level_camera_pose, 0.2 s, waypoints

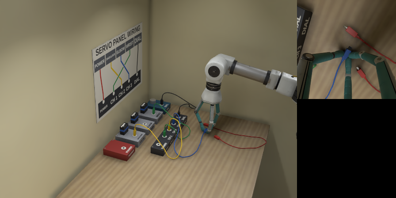R 262 813 1300, -4 100 2, 88 5 -48, 9, tips 0 -13 200, 6 9 202, -5 9 202. Base. Camera 1587, 0 46 89, 100 -1 0
R565703575496600502588505452009t500500500i500500500m500500500 B500500500

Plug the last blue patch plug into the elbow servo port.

R565703575496600502588505452000t500504498i499497499m500496500
